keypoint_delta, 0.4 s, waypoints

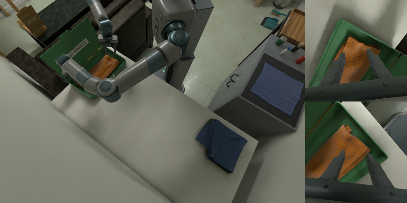R -301 972 755, -11 99 0, 99 11 4, 57. L -478 972 499, -4 100 5, -100 -3 -4, 57. Base. Camera 1112, 3 94 34, 100 -3 0

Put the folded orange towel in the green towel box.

R511516482509498550493500475 L521516494497493541481504467 B500500500
